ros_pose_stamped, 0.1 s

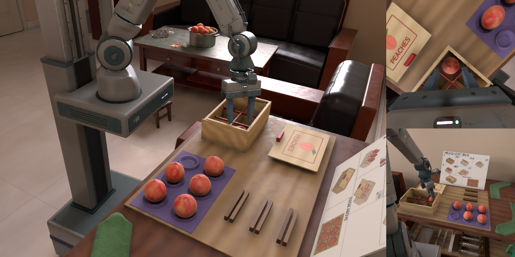R 507 10 880, 13 -14 -98, -76 -65 -1, 56. Camera 718 -858 1401, -33 77 -54, 91 41 4
pose: {position: {x: 0.5072, y: 0.0098, z: 0.8800}, orientation: {x: 0.904, y: -0.418, z: 0.087, w: 0.037}}
gripper: {position: 0.0557}

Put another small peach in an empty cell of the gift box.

pose: {position: {x: 0.5019, y: -0.0101, z: 0.9081}, orientation: {x: 0.903, y: -0.418, z: 0.087, w: 0.038}}
gripper: {position: 0.0587}
